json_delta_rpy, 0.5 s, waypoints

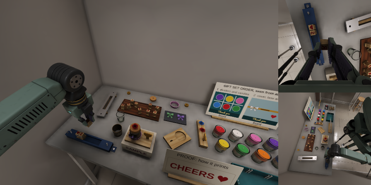R 466 351 128, 11 14 -98, 98 -16 9, 18. Base. Camera 237 28 540, 74 26 -62, 33 -94 0

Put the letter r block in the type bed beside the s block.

{"arm": {"position": {"x": -31.5, "y": 16.2, "z": -50.6}, "rotation": {"roll": -8.3, "pitch": 6.4, "yaw": 9.4}, "grip": 0.13}, "base": {"forward": 0.1, "left": 0.1, "turn_left": 0.0}}
